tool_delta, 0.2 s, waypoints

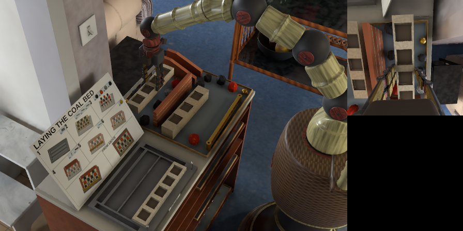R -76 1265 1363, 0 100 1, -86 -1 51, 53. Base. Camera 1369, 1 73 68, 100 -1 0

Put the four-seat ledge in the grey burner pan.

R508468450501500500490 B500500500
